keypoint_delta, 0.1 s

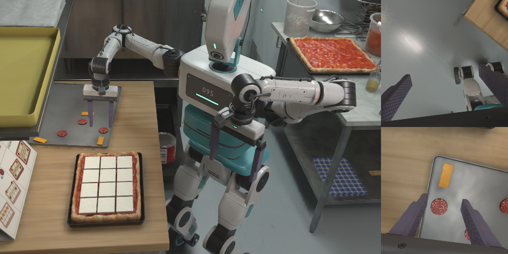R -296 1051 1431, -4 100 -7, -100 -5 -8, 64. L 176 810 933, 0 100 0, -78 0 63, 128. Base. Camera 1114, 4 59 81, 100 -7 0

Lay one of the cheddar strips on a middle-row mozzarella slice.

R470509543504499505504501506 L500500500500500500500500500
